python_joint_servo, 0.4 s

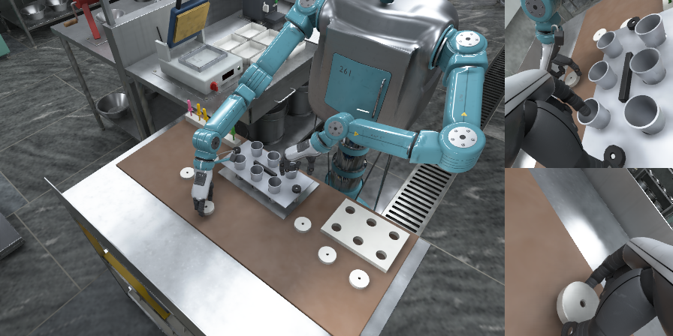R joints 54 11 -33 38 42 -47 -18, 649 -196 886, 0 0 -100, 92 39 0, 30, tips 15 15 124, 15 77 125, 6 43 73. L joints 77 27 -94 109 49 -55 41, 426 -5 997, 0 1 -100, -64 77 1, 45, tips 15 -5 125, 15 -88 126, 7 -43 72. Torso joints 412. Base. Camera 1057 378 1798, -51 -45 -73, -65 76 -2
right.servo_j([0.943, 0.195, -0.576, 0.662, 0.741, -0.814, -0.306])
right.gripper.move(0.030)
right.move_thumb(0.015, 0.015, 0.124)
right.move_index(0.015, 0.077, 0.125)
right.move_middle(0.006, 0.043, 0.073)
left.servo_j([1.339, 0.478, -1.639, 1.900, 0.852, -0.953, 0.721])
left.gripper.move(0.045)
left.move_thumb(0.015, -0.005, 0.125)
left.move_index(0.015, -0.088, 0.126)
left.move_middle(0.007, -0.043, 0.072)
torso.move(0.412)
base.move(0.000, 0.000, 0.000)

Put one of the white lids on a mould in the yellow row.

right.servo_j([0.865, 0.335, -0.576, 1.127, 0.766, -1.093, -0.224])
right.gripper.move(0.014)
right.move_thumb(0.016, 0.037, 0.121)
right.move_index(0.017, 0.057, 0.121)
right.move_middle(0.006, 0.043, 0.069)
left.servo_j([1.327, 0.598, -1.687, 1.716, 0.969, -0.747, 0.511])
left.gripper.move(0.046)
left.move_middle(0.006, -0.044, 0.074)
torso.move(0.411)
